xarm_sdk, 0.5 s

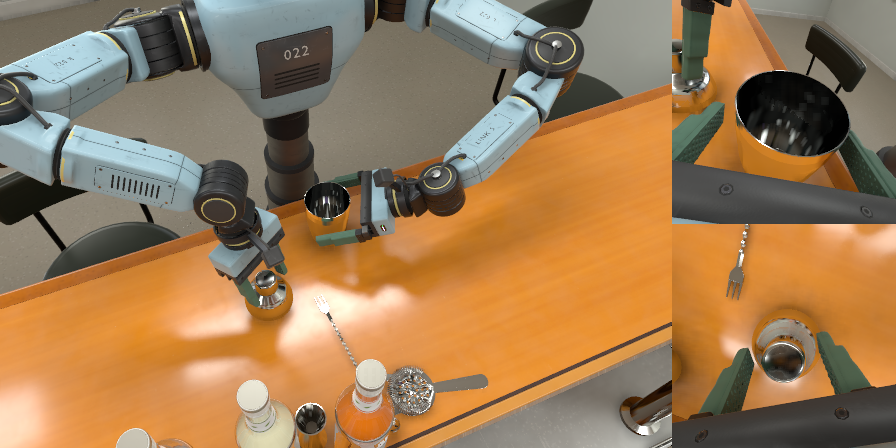R 428 -177 1061, 21 14 -97, 55 -83 0, 62. L 337 -35 1071, -39 -84 -37, -91 42 0, 109. Camera 863 -238 1841, -53 22 -82, 38 93 1
right.set_servo_cartesian([428.5, -176.9, 1061.3, -179.9, -14.8, 33.4])
right.set_gripper_position(476)
left.set_servo_cartesian([337.5, -35.4, 1070.9, -179.5, -68.2, -115.5])
left.set_gripper_position(842)

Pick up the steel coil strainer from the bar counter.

right.set_servo_cartesian([426.8, -177.2, 1072.5, -179.9, -14.8, 33.2])
left.set_servo_cartesian([339.1, -31.1, 1077.1, -179.5, -68.2, -115.4])
left.set_gripper_position(850)
